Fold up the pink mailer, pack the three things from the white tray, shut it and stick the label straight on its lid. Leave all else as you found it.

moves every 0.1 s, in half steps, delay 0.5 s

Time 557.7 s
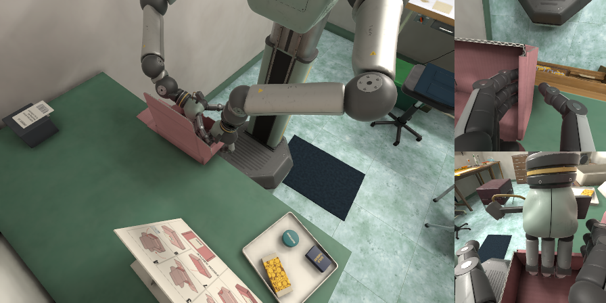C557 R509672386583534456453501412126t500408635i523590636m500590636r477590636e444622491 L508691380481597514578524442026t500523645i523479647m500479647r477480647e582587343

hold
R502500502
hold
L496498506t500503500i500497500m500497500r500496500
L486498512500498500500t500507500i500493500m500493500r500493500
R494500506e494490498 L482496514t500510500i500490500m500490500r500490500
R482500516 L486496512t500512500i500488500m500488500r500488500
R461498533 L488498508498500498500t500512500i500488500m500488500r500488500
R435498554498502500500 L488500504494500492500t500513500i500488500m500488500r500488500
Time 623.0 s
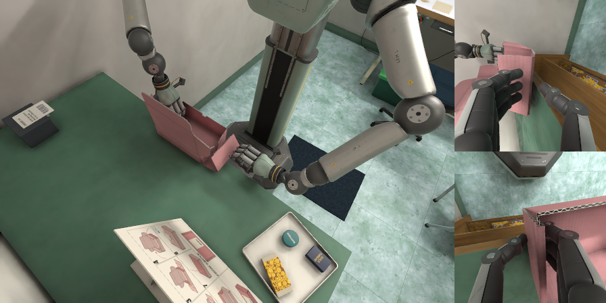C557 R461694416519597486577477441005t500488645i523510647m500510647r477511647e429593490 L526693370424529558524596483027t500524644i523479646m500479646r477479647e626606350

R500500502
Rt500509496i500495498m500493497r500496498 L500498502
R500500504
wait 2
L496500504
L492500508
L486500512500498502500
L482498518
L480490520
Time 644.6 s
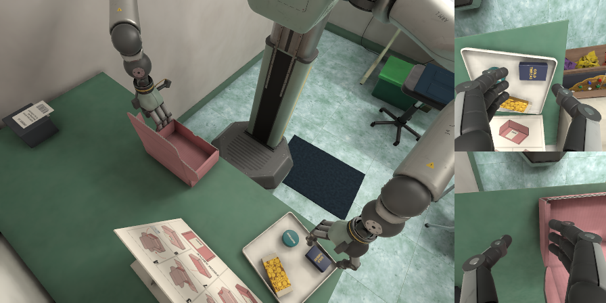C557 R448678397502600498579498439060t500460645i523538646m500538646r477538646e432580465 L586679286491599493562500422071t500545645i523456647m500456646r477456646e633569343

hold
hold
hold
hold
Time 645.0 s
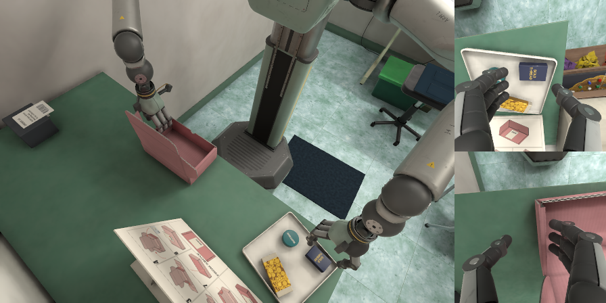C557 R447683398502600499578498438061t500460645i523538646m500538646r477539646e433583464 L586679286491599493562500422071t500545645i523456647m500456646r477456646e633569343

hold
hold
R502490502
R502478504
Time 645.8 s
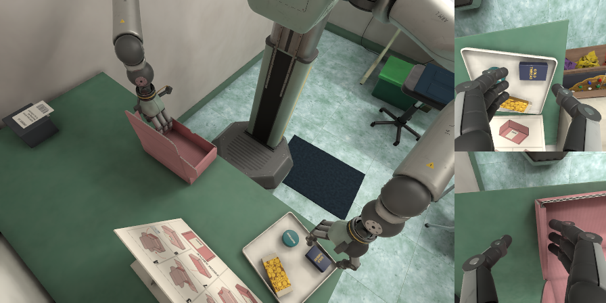C557 R447684397501600499578498438061t500460645i523538646m500538646r477538647e433583464 L586679286491599493562500422071t500545645i523456647m500456646r477456646e633569343

R512488520503556440500e487524552
R514494520503558438500
R516494520501556440500
R517494522501556440500
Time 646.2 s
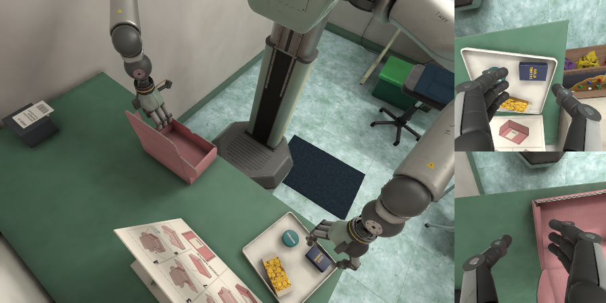C557 R449676398505600498576495435061t500460645i523538646m500538646r477538647e432579466 L586679286491599493562500422071t500545645i523456647m500456646r477456646e633569343

R514494518501556440500
R514498514503556440500
R512500504503556440500
R510500494501556440500
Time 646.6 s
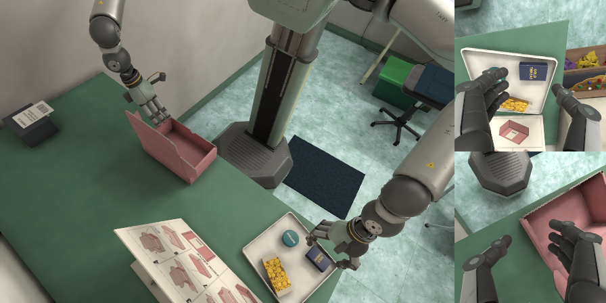C557 R453673401547587489532471410061t500460645i523538646m500538646r477538647e428585481 L586679286491599493562500422071t500545645i523456647m500456646r477456646e633569343

R510500488501556442500
R508502486501556442500
R506506488501548450500
R506512492501536462500
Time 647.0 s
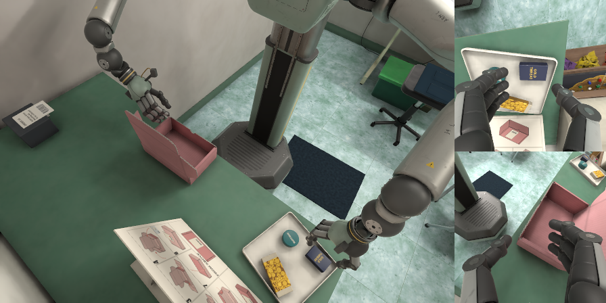C557 R457671404569564468485469406061t500460645i523538646m500538646r477538647e429594493 L586679286491599493562500422071t500545645i523456647m500456646r477456646e633569343

R506512494500520480500
R504510498
hold
R502500500498500500500
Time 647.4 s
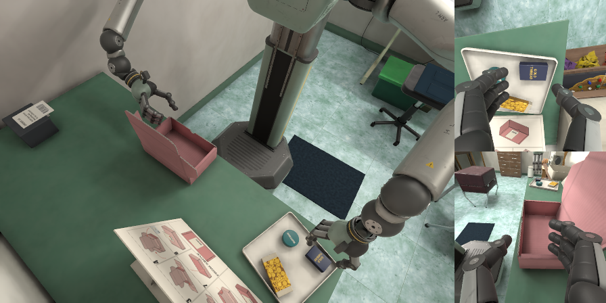C557 R458671400571533439439488422061t500460645i523538646m500538646r477538647e435608508 L586679286491599493562500422071t500545645i523456647m500456646r477456646e633569343

hold
hold
R504498500
R506500498
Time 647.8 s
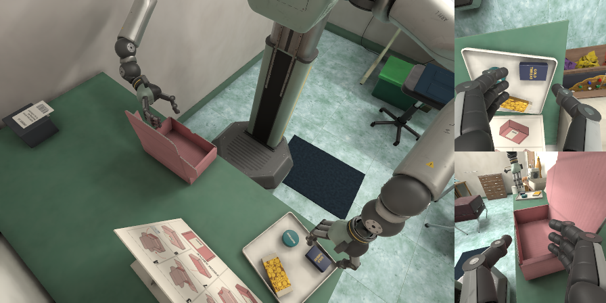C557 R459673399565522427425501434061t500460645i523538646m500538646r477538647e441616514 L586679286491599493562500422071t500545645i523456647m500456646r477456646e632569343

R508508498
R506518498
R504524500
R502530502
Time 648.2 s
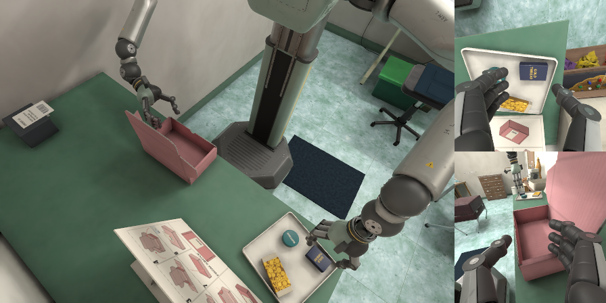C557 R459674399565521427425500434061t500460645i523538646m500538646r477538647e441616514 L586679286491599493562500422071t500545645i523456647m500456646r477456646e632569343

R502530504r500502500
R502532506
Rr500504500
R502530508508500494500
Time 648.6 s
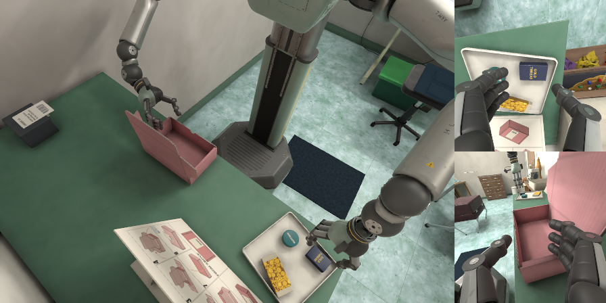C557 R460675397565520427425499434061t500460645i523538646m500538646r477537647e442618512 L586679286491599492562500422071t500545645i523456647m500456646r477456646e632569343

Rr500505501
Rr500506501
R500526508
R500520508r500506501 L498504498500498500500
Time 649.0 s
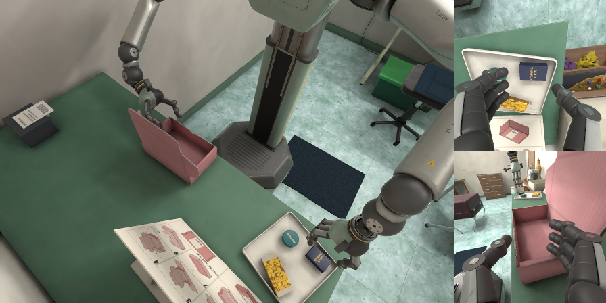C557 R460676397564520426425495434061t500460645i523538646m500538646r477535646e442618511 L586679287491599492562500422071t500545645i523456647m500456646r477456646e632569343

R500512508r500506501 L498512496500496500500
R498496508r500506501 L500526494500494500500
R494478510508500494500 L500534494498492500500
R478462521510496500500 L500532496498494500500
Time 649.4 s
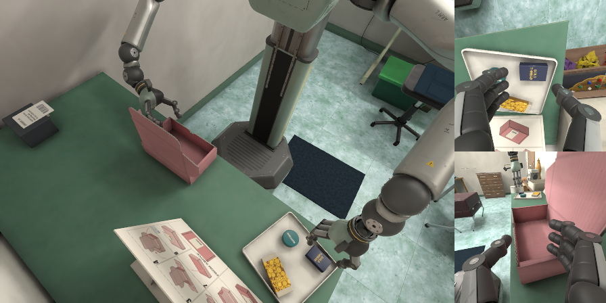C557 R461676397564520426425494434061t500460645i523538646m500538646r477536646e442618512 L586679287491599492562500422071t500545645i523456647m500456646r477456646e632569343

R461450533514492510500r500499500 L502526502
R443454531518490518500r500497499 L502522504
R428462516523488521500r500496499 L502518502
R420470486525486521500 L500514502
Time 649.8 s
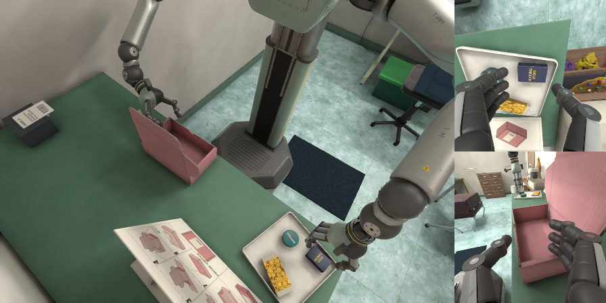C557 R460676397564521426425497434061t500460645i523538646m500538646r477539647e442618513 L586682285491599492564500424071t500545645i523456647m500456646r477456646e630571342

R417476458527484521500 L498508500
R419478448527484521500 L500504500
R423478446525486521500
R437478445520488520500e508424334 L502498504
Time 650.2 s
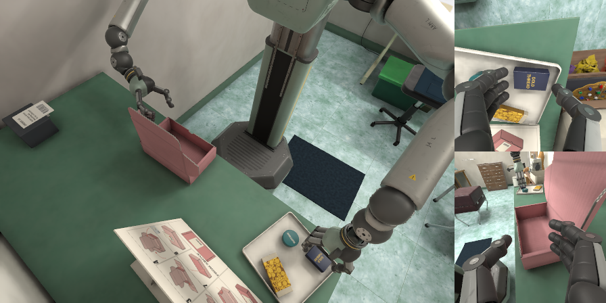C557 R452667402565533432428499431061t500460645i523538646m500538646r477541647e436608516 L586689285491599492567500425071t500545645i523456647m500456646r477456646e628574342

R455480443518490516500e530426333 L500498506
R473480451510494512500 L496498510
R491482460504498508500 L492498512
R504494482 L490496514
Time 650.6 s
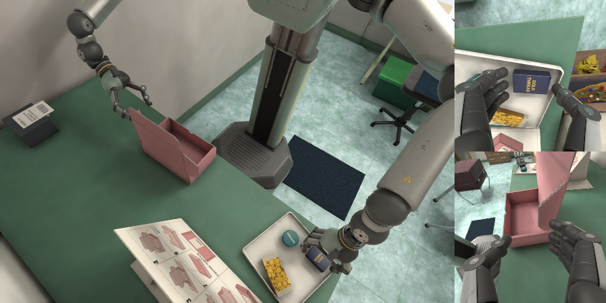C557 R432662395564557449436502423061t500460645i523538646m500538646r477539646e429592485 L586692285491599492566500425071t500545645i523456647m500456646r477456646e627575342

R504498496 L492496512
hold
hold
L502500502
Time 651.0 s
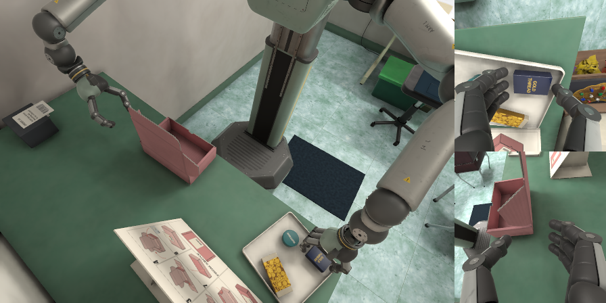C557 R423658383561568459441504420061t500460645i523538646m500538646r477539646e435581460 L585692285491599492567500425071t500545645i523456647m500456646r477456646e628575342

L502502500
R504500504 L504504500
L504508500
L502510500
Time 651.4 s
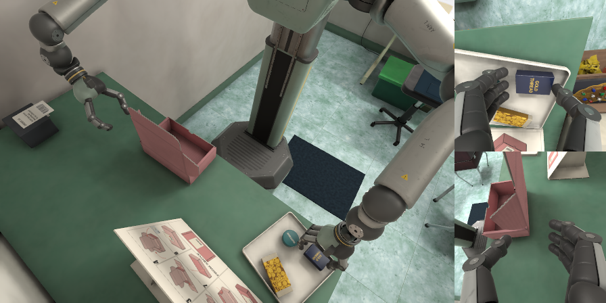C557 R423658381561568459441505420061t500460645i523538646m500538646r477539646e435581459 L584691287491599491566499425071t500545645i523456647m500456646r477456646e628575342

L500506500
L500502502
hold
Li500499500
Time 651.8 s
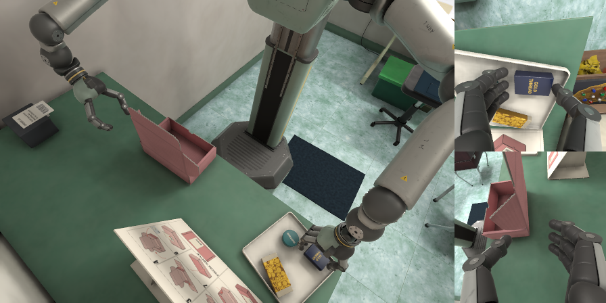C557 R423658381561568459441505420061t500460645i523538646m500538646r477539646e436581459 L585693287491599492566500425071t500546645i523456647m500456646r477456646e628576342

hold
hold
hold
hold
R506498506
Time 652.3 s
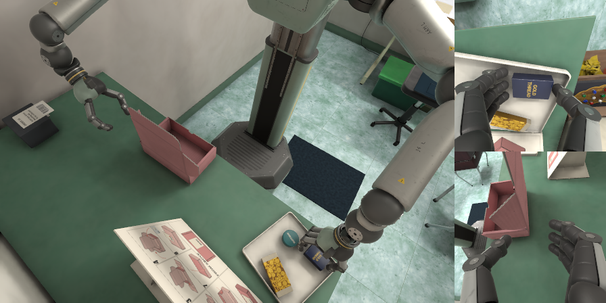C557 R423658381561568459441505420061t500460645i523538646m500538646r477539646e436581459 L585694286491599492567500425071t500545645i523456646m500456646r477456646e627577342

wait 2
R502496504 Li500499500
hold
Lt500497500i500502500m500503500r500503500
Lt500495500i500505500m500505500r500505500
hold
